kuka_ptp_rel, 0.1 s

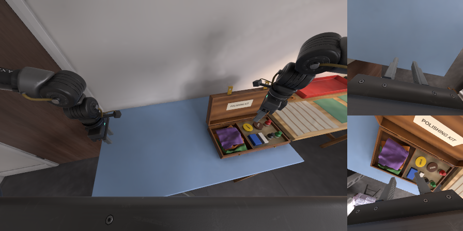R joints 121 54 -124 113 -76 13 95, 464 -399 220, 0 1 -100, 77 -64 -1, 50. L joints 113 45 -126 135 -65 -2 96, 385 302 152, 0 0 -100, -98 -20 0, 36. Torso joints 738. Base. Head 0 52. Camera 126 0 647, 62 0 -78, 0 -100 0

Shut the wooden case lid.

R: PTP_REL {A1 0.22, A2 -0.70, A3 -0.07, A4 -2.00, A5 -0.27, A6 0.90, A7 -4.62}
R: GRIP(53.8)
L: PTP_REL {A1 0.01, A2 -0.03, A3 0.01, A4 0.02, A5 0.00, A6 0.00, A7 0.05}
